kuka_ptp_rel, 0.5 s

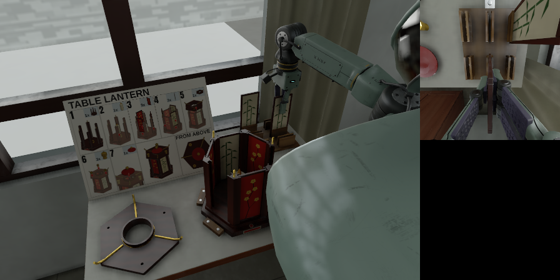R joints 55 102 -83 72 -81 101 -71, 801 -186 127, 0 0 -100, 100 1 0, 5. Torso joints 604. Base. Camera 62 263 653, 76 -19 -62, -28 -96 -4

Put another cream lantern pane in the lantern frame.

PTP_REL {A1 -0.64, A2 1.94, A3 1.09, A4 -1.86, A5 1.18, A6 1.87, A7 -0.67}
GRIP(0.0)
